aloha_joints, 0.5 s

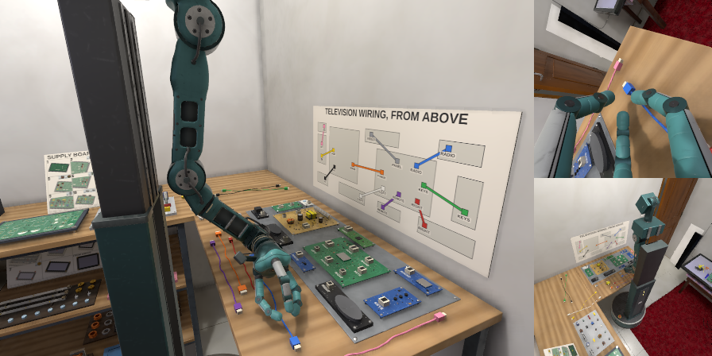R joints -3 -16 63 -99 -94 -46, 226 -221 848, 9 -86 -51, -6 50 -86, 27, tips 0 -22 152, 19 11 152, -19 11 152. Torso joints 811. Base. Camera 97 -704 1294, 19 94 -28, 98 -22 -5
[-0.053, -0.287, 1.105, -1.726, -1.641, -0.806, 0.18, 0.000, -0.022, 0.152, 0.019, 0.011, 0.152, -0.019, 0.011, 0.152, 0.811, 0.000, 0.000, 0.000]

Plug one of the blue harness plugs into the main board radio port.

[0.084, -0.282, 1.086, -1.792, -1.542, -0.760, 0.18, 0.000, -0.022, 0.153, 0.019, 0.011, 0.152, -0.019, 0.011, 0.152, 0.811, 0.000, 0.000, 0.000]
